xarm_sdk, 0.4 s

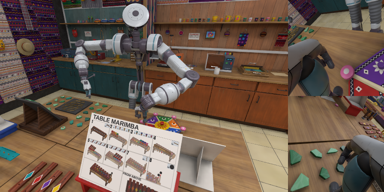R 422 -350 916, 1 0 -100, 74 67 0, 31, tips 24 22 136, 24 94 137, 9 54 93. L 532 244 858, -1 2 -100, 53 85 1, 32, tips 24 -22 136, 24 -94 138, 9 -54 88. Base. Camera 1439 609 1536, -85 -32 -43, -35 94 1
right.set_servo_cartesian([421.7, -349.7, 916.0, 179.8, 0.5, 132.3])
right.set_gripper_position(225)
right.move_thumb(23.8, 22.4, 135.7)
right.move_index(23.9, 94.0, 137.0)
right.move_middle(8.6, 54.5, 92.6)
left.set_servo_cartesian([531.7, 244.0, 858.0, 179.4, -0.8, 148.3])
left.set_gripper_position(225)
left.move_thumb(23.6, -21.8, 136.2)
left.move_index(24.1, -93.6, 137.6)
left.move_middle(8.5, -53.9, 88.0)
base.move(0.0, 0.0, 0.0)

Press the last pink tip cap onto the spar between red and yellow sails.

right.set_servo_cartesian([421.8, -349.6, 915.4, 179.8, 0.4, 132.3])
right.set_gripper_position(223)
right.move_thumb(24.3, 22.4, 135.8)
right.move_index(24.0, 93.4, 136.5)
right.move_middle(8.6, 54.6, 92.6)
left.set_servo_cartesian([588.4, 253.2, 862.3, 179.4, -0.1, 180.6])
left.set_gripper_position(227)
left.move_thumb(23.7, -21.4, 136.2)
left.move_index(24.2, -94.3, 138.5)
left.move_middle(8.5, -54.2, 92.5)
base.move(0.1, -0.1, 0.0)
